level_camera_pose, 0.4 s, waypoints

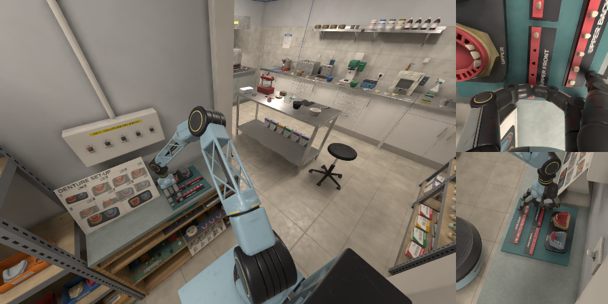R -400 891 641, 1 100 0, 64 -1 -77, 0, tips 0 -12 157, 30 107 170, 0 9 159, -30 106 170. Camera 915, 0 64 77, 100 0 0
R400723410501600500564499423000t500500500i500500500m500500500r500500500

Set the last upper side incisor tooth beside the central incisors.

R400716412501600500556500417000t500506496i500492505m500490495r500491505
